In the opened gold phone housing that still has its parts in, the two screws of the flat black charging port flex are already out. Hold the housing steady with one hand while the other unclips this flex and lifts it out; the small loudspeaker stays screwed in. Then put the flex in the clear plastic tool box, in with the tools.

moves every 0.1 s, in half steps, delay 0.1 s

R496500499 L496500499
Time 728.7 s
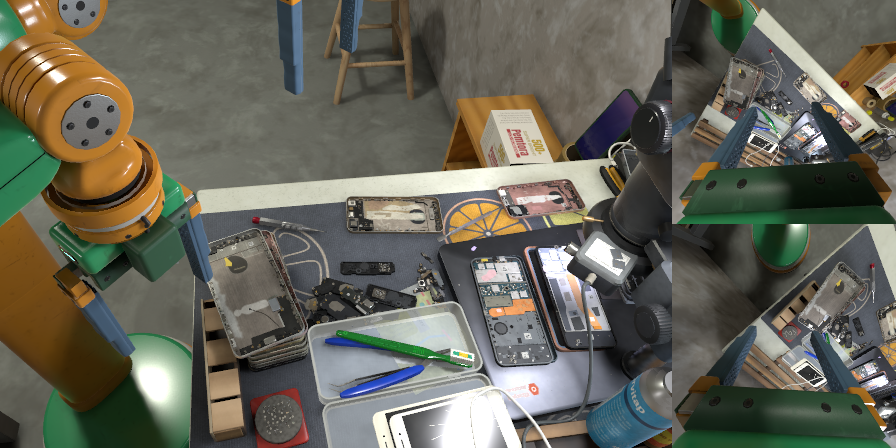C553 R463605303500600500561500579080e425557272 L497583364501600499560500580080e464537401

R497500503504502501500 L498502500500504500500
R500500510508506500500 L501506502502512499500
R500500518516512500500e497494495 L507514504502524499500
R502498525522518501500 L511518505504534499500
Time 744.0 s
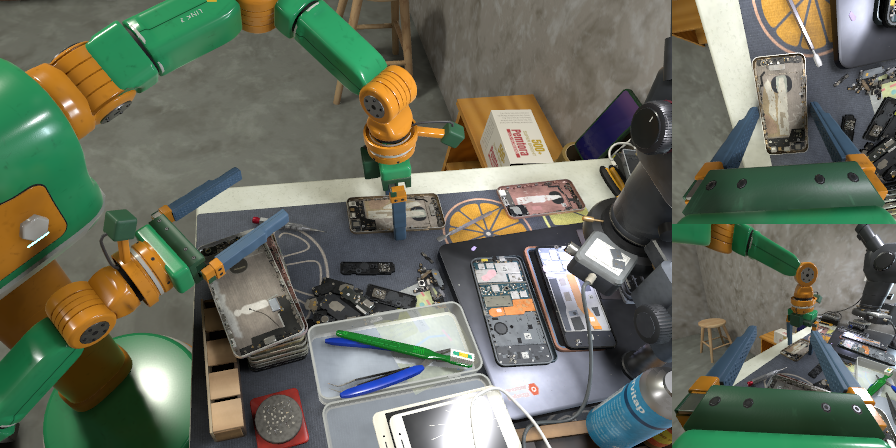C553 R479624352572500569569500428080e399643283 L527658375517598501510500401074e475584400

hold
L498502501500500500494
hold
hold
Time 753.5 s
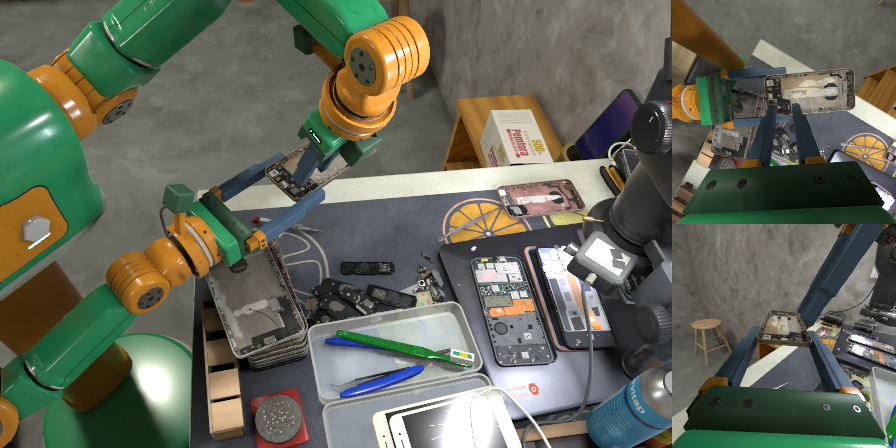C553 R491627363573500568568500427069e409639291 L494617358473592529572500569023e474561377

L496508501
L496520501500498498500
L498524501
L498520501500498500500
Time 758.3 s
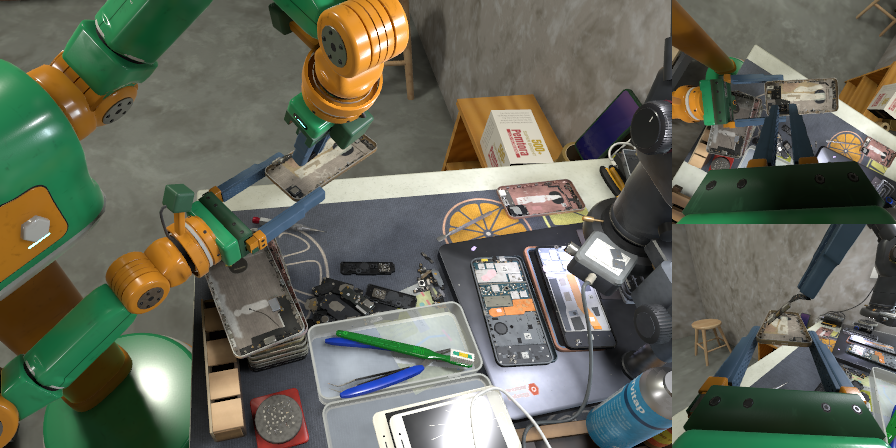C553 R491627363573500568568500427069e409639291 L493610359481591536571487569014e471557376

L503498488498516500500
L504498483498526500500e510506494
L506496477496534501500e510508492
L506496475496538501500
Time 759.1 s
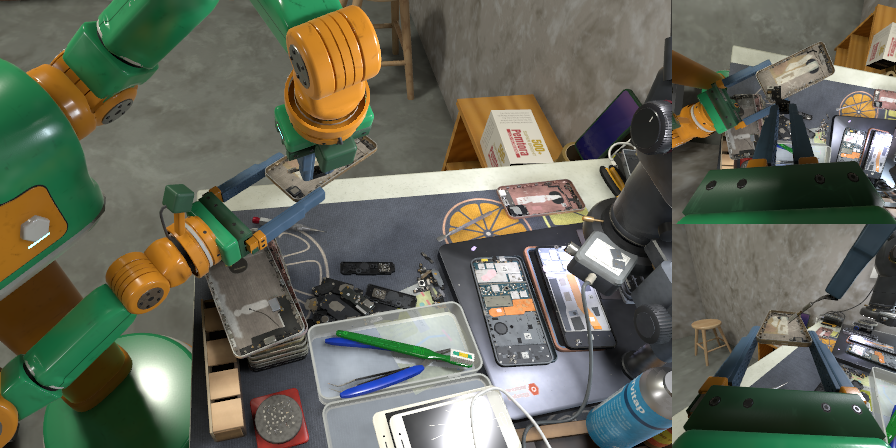C553 R491627363573500568568500427069e409639291 L496609351497593538593489534014e472557372

L507498473496536501500e510510494
L507502473496536501500e507508496
L507504473496538501500e505506495
L507506473494538501500e505506497
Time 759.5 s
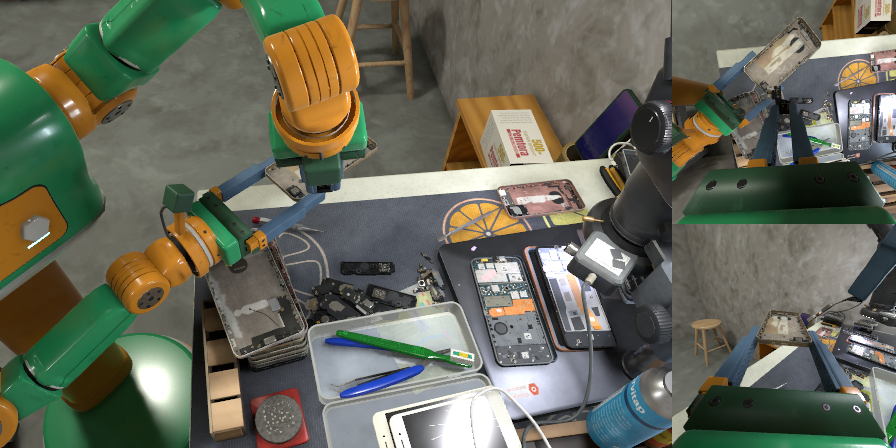C553 R491627363573500568568500427069e409639291 L498608345506593535599490508014e473558370

L507510473494538499500
L507512473496538499500
L505512472496538501500
L505512472496538501500
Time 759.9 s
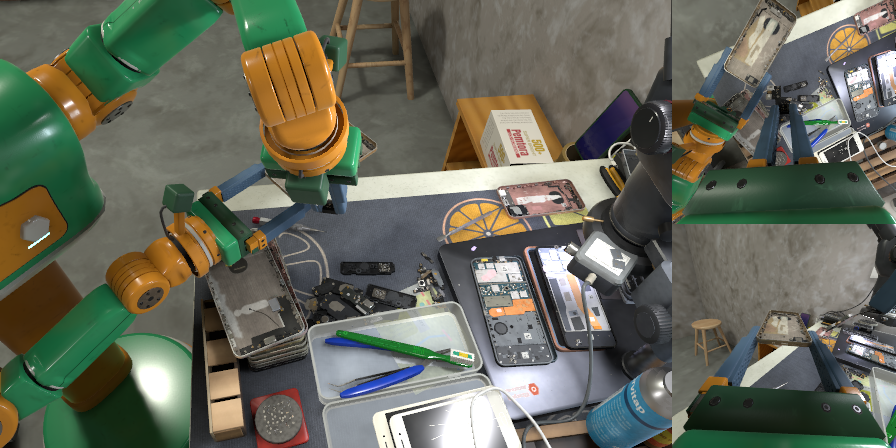C553 R491627363573500568568500427069e409639291 L500611340515594530598490480014e473559369

L505514472496536501500
L505514472496536501500
L505512470496538501500
L505512470494538499500
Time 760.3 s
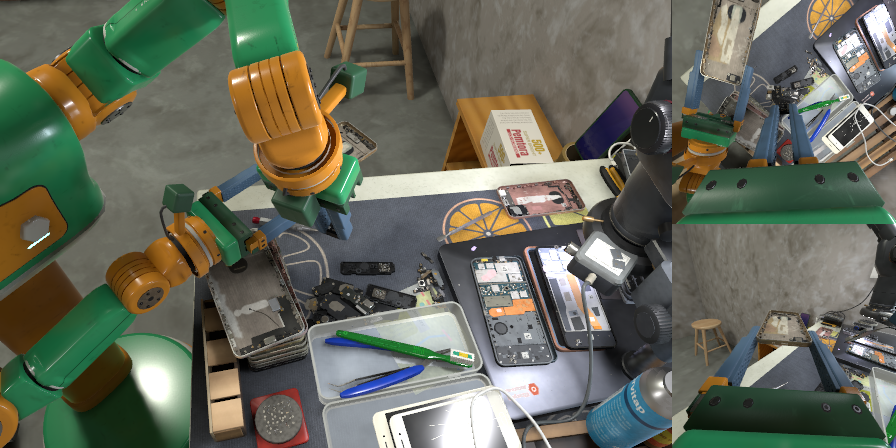C553 R491627363573500568568500427069e409639291 L502614334522595522589490455014e474560369

L505512470494538499500
L505512472496538501500
L505512472496538501500
L503512470496538501500
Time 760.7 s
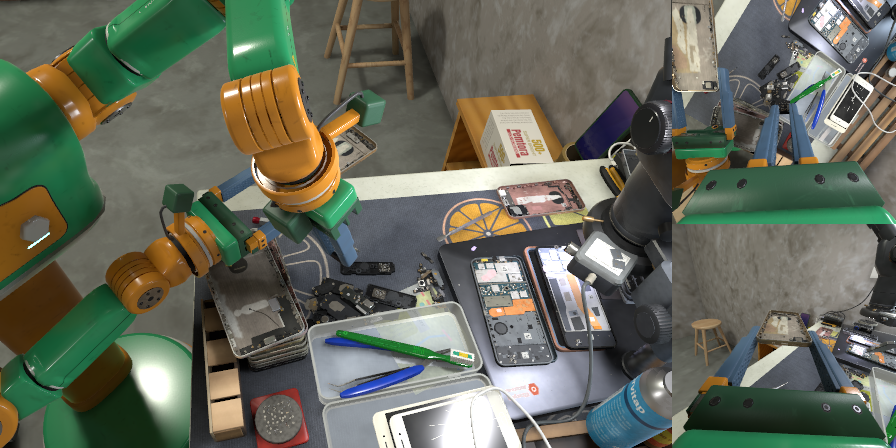C553 R491627363573500568568500427069e409639291 L504616328526596513573489432014e475561369

L503512470496536501500
L503514470494538499500
L503518472494538499500
L503528472496538501500
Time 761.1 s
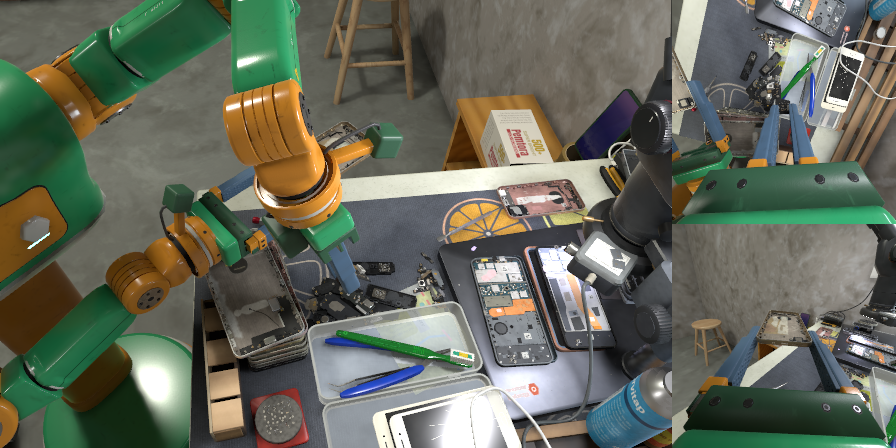C553 R491627363573500568568500427069e409639291 L505619321529596503551487415014e477563369

L503538472496536501500
L503546470496538501500
L501548471494538501500
L500548473494534501500
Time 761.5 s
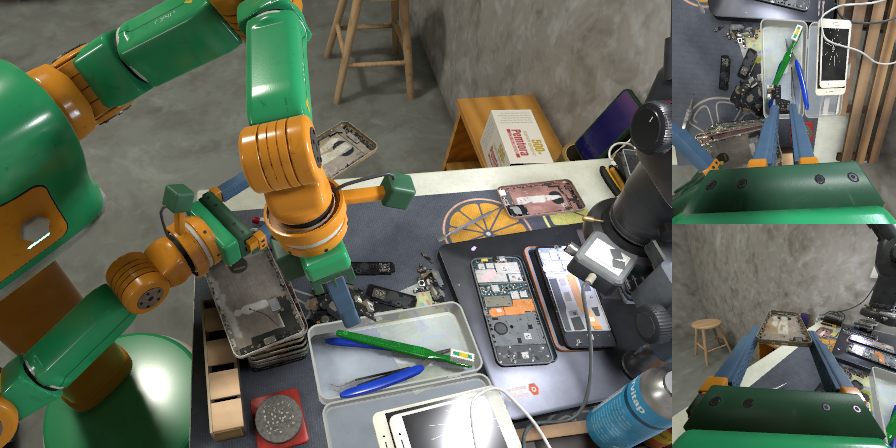C553 R491627363573500568568500427069e409639291 L507628315527596493526486405014e479567369

L500544475496532499500
L501536480496528499500
L499526485496520499500
L498518491498514500500
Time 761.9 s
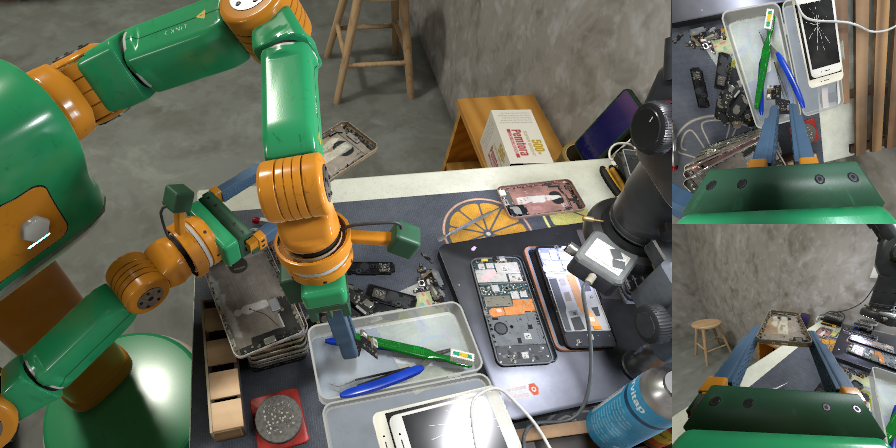C553 R491627363573500568568500427069e409639291 L507637310525596485505483402014e482572368

L498510493498508500500
hold
L498500500
L498500501500500500500
hold
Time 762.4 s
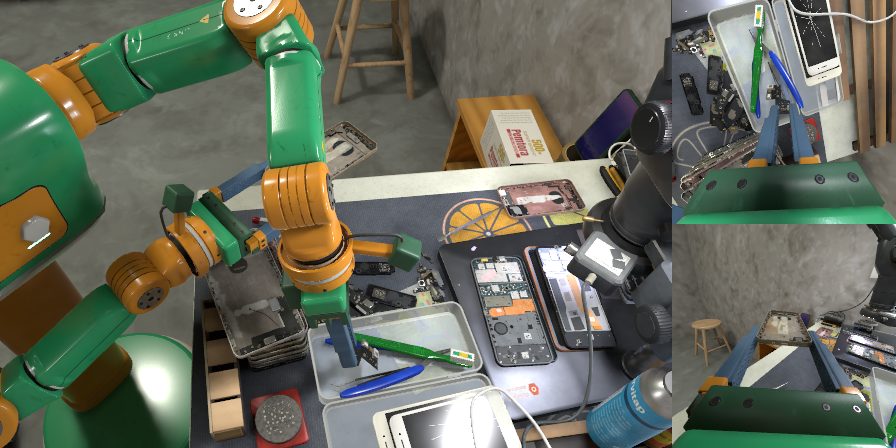C553 R491627363573500568568500427069e409639291 L508639309524595483500482402014e483574368

hold
L500508500
L501520502
L501530502
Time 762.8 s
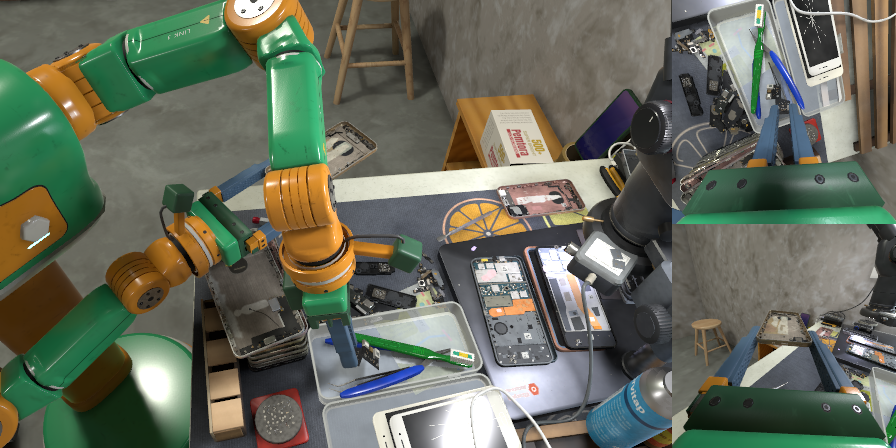C553 R491627363573500568568500427069e409639291 L508640309524596483500482402014e483574368

L503532505
L501534504
L500534502
L494536501
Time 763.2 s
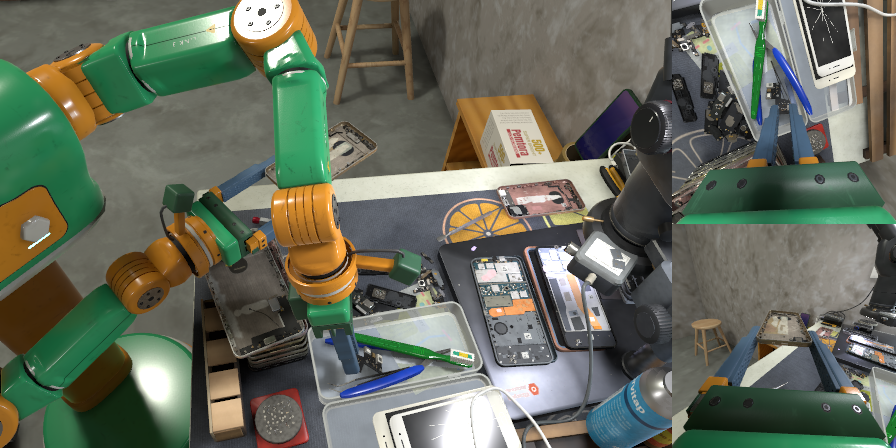C553 R491627363573500568568500427069e409639291 L509647310524596483500482402014e484577368

L491532502
L489526501502500500500
L492518500
L494510501
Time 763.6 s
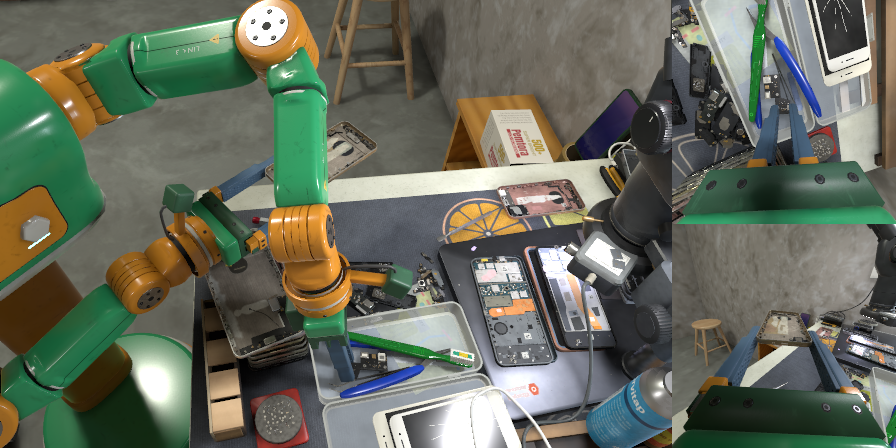C553 R491627363573500568568500427069e409639291 L508654310524596484500483401014e485579367

hold
hold
hold
hold
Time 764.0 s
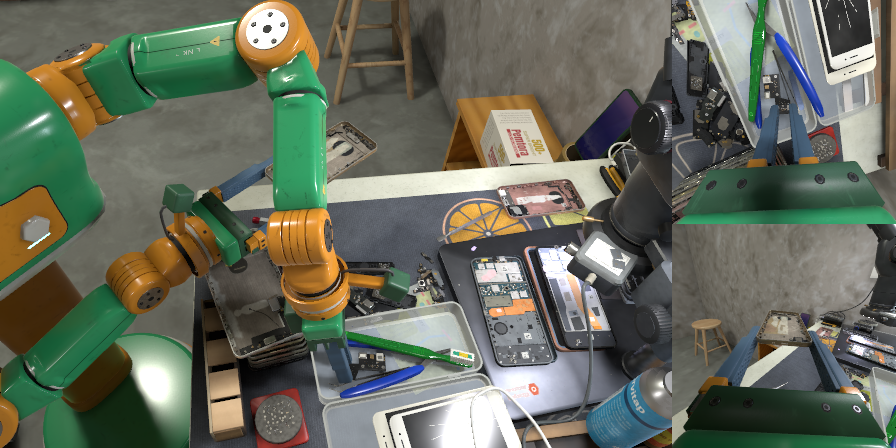C553 R491627363573500568568500427069e409639291 L507655310524596484500483401014e485580367

hold
L498500500500500500509
hold
hold
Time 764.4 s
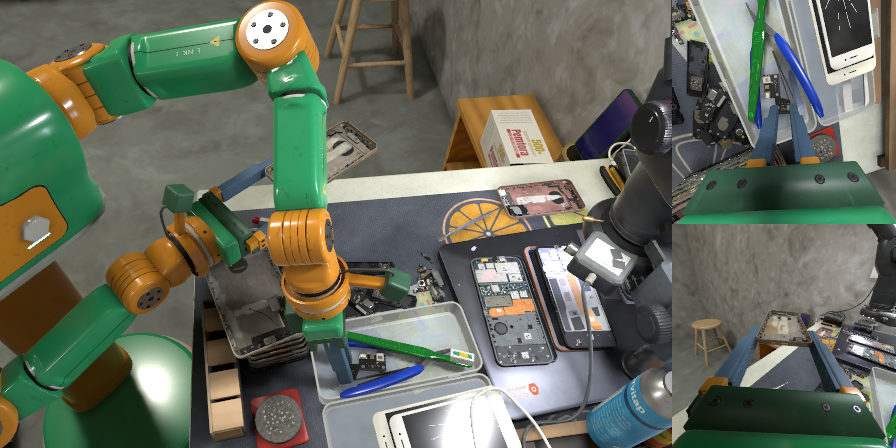C553 R491627363573500568568500427069e409639291 L508655310524596484500483401023e485580367

hold
L498494500
L498476500
L498450500
L498422501
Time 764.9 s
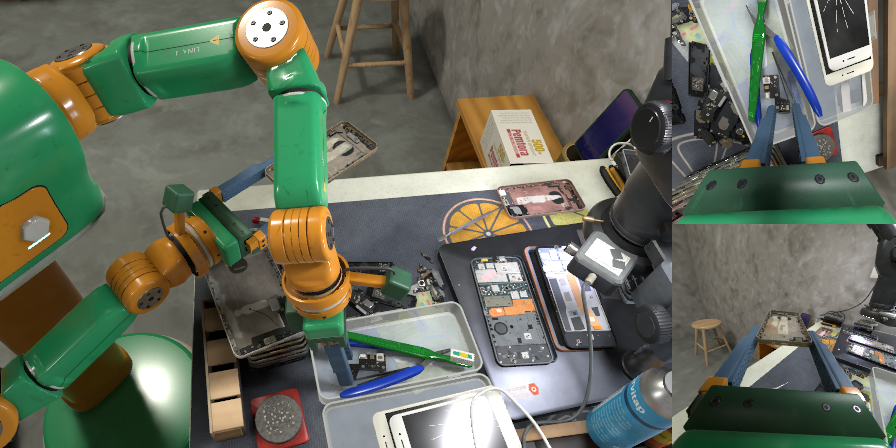C553 R491627363573500568568500427069e409639291 L508653310524596484500483401023e484579367

L497398503500498498500
L497390514502494500500
L495390528504490501511
L494394540503486503500
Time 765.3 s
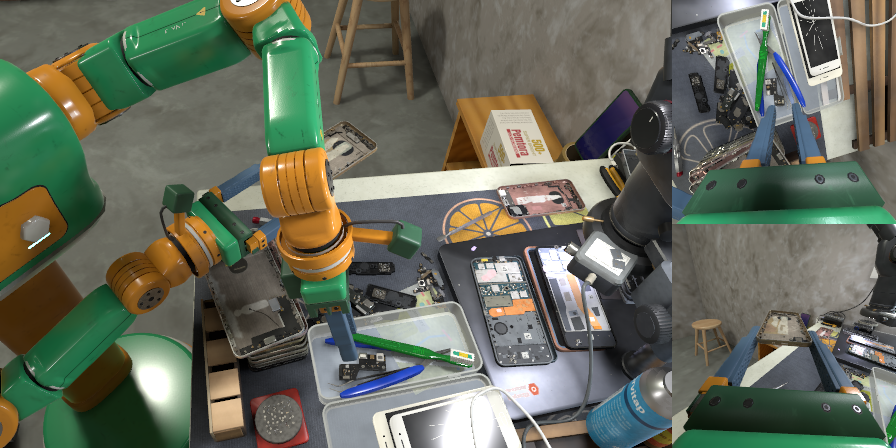C553 R491627363573500568568500427069e409639291 L507633312524596484502483401023e481571370

L491402551505482503521
L486432573507474504500
L483462593509466504511e487498552
L482484605509462506500
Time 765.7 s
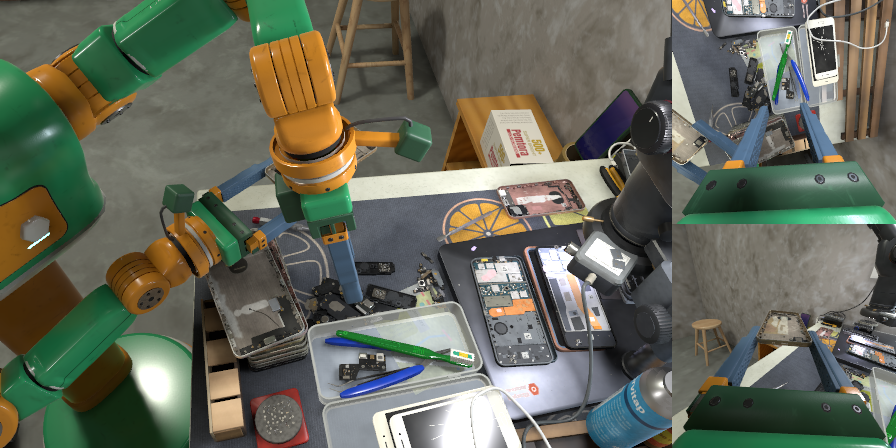C553 R491627363573500568568500427069e409639291 L506614323524596489515485402046e477564377

L481496609510460509512
L481500609510460509500
L479502608511460507511
L481508602511462507500e479520552
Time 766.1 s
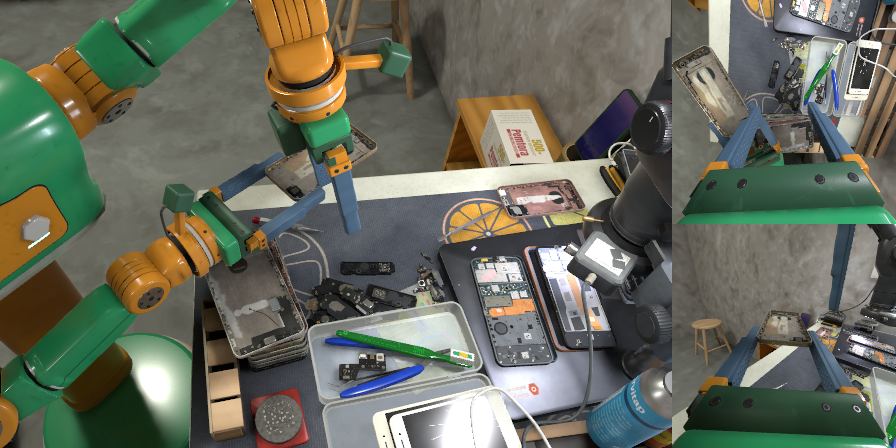C553 R491627363573500568568500427069e409639291 L502612345521598499542490410069e474568391

L481514594511466507500e476518548
L483518578511472507500e480520538
L487520561509478504500e487524528
L490514541507484504500e492516517
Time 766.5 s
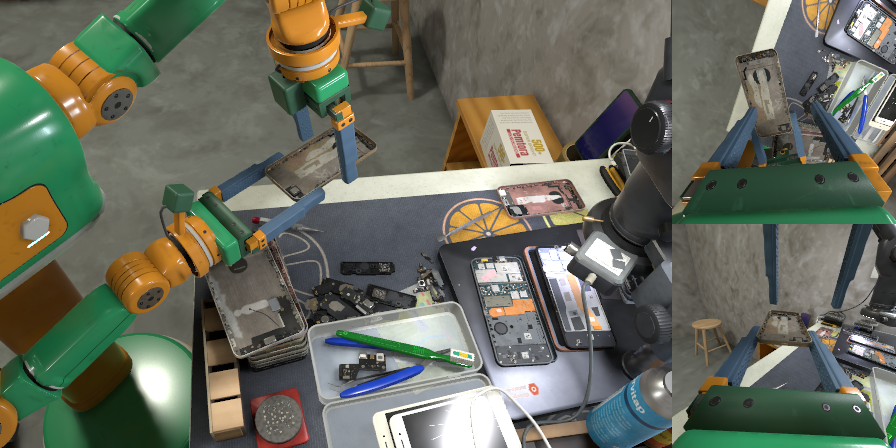C553 R491627363573500568568500427069e409639291 L499615364515599507562496422080e469573402

L492508525506490501500e496510509
L495504511e499504504
hold
hold
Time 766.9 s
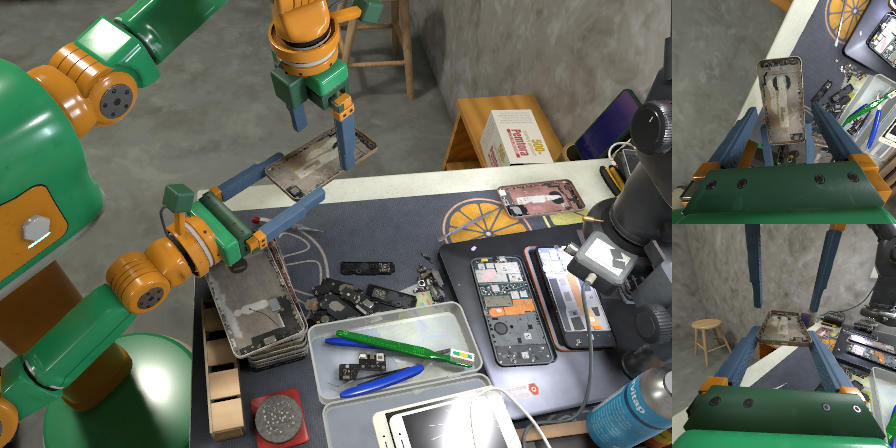C553 R491627363573500568568500427069e409639291 L498617370513598511568499427080e468576405

hold
L496508501
L495518503500498502500
L496522501e499506504
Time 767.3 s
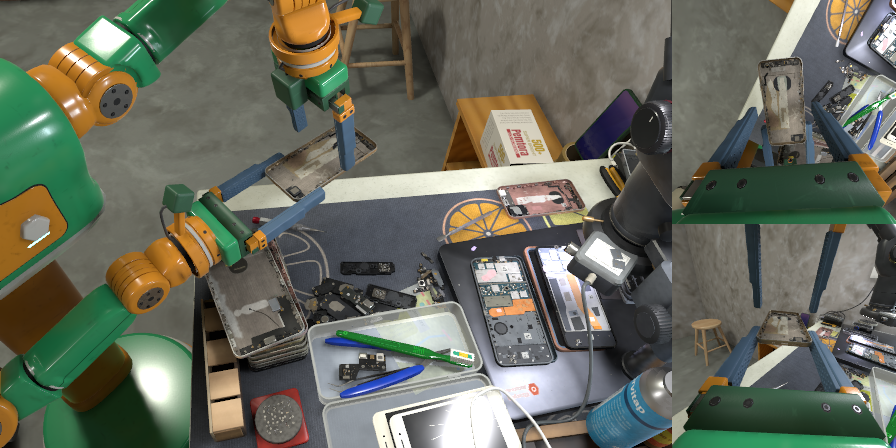C553 R491627363573500568568500427069e409639291 L498618370513598512568500427080e468577405

L496520501e497502503
L496516499
L498514500
L498510500
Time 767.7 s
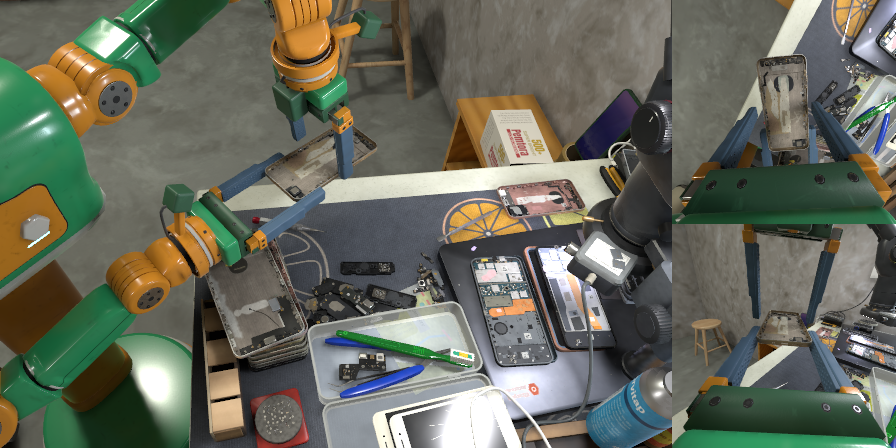C553 R491627363573500568568500427069e409639291 L498622371512599512569500427080e468578406

L498508500e496496501
Le494490501
L496500499
hold
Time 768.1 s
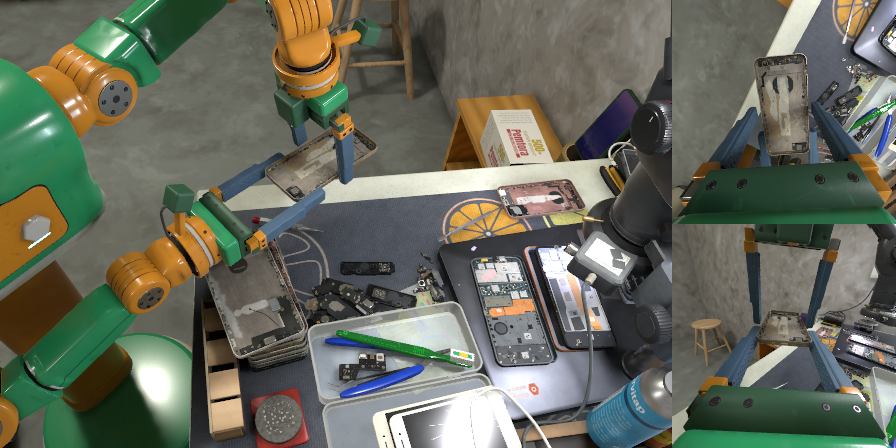C553 R491627363573500568568500427069e409639291 L498624371512599512569500427080e467578407

hold
hold
L498500500502500500494
hold
L498498500500500498494
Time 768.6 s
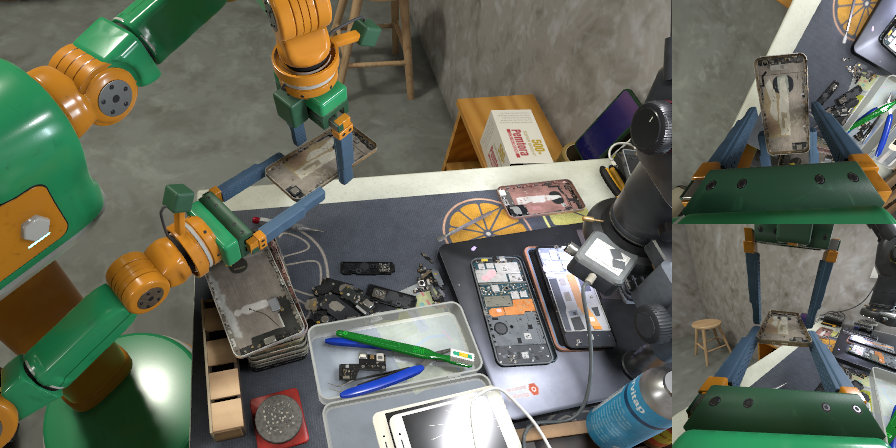C553 R491627363573500568568500427069e409639291 L498624371512599512569501427074e467577406

hold
L496498501500500500494
R498500500500500500500
hold
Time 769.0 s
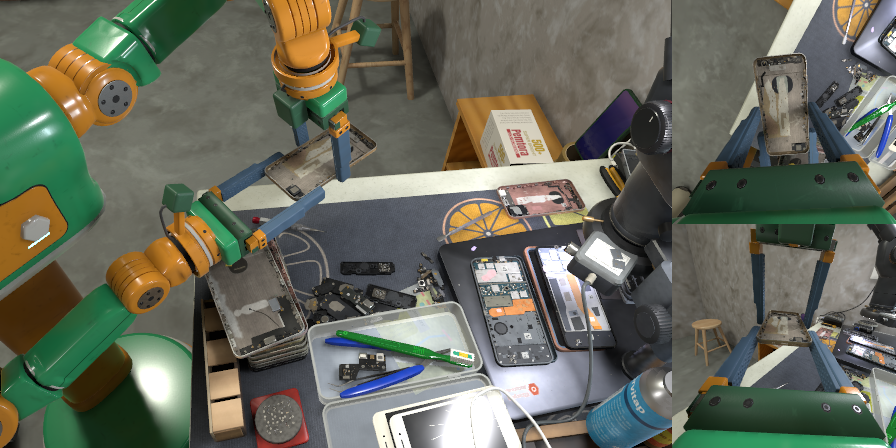C553 R491627363573500568568500427069e409639291 L498624371512598512569500428069e467577406

hold
R499500498500500500511
hold
hold
hold
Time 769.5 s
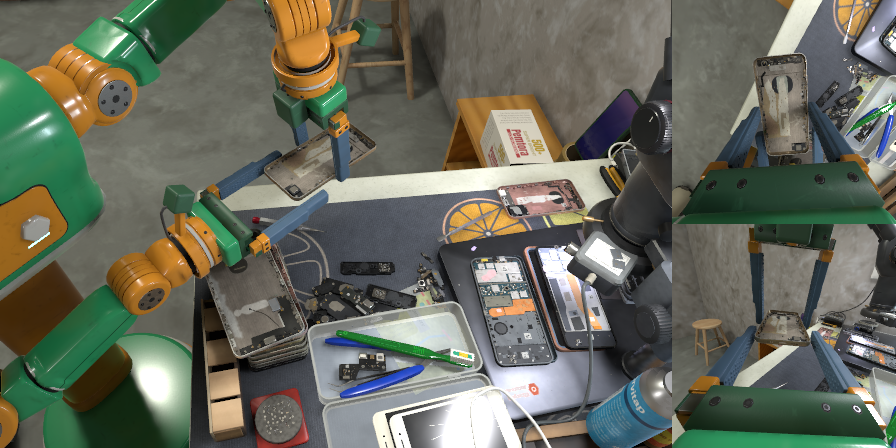C553 R492627363573500568568500427080e409639291 L498624371512598512569501427069e467577406

R491498496 L498500500
R481498485
R471500474
R465500467e465518483
R462500464e461518482
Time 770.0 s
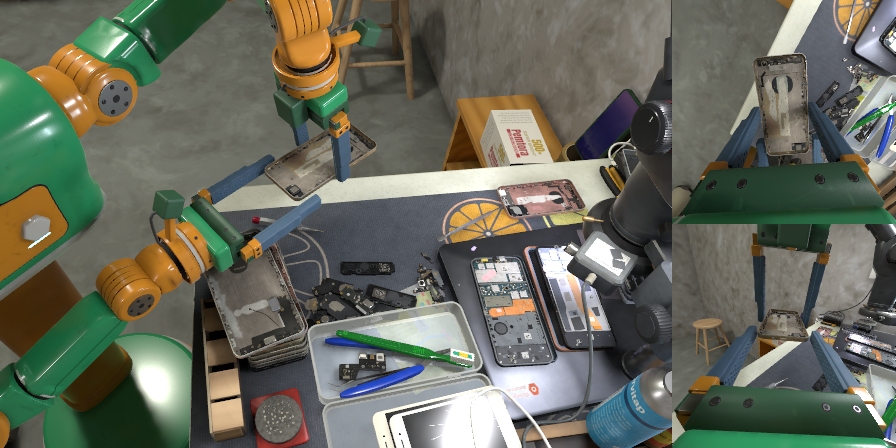C553 R488627360573500568568500427080e406641288 L498625371512599512569501427069e467578406

R461500466e463514474
R464500471e470508472 L502498500500502500500
R473500477e477504478 L508498500500508500500
R481498485e487502486 L518500502500516498500e496492499
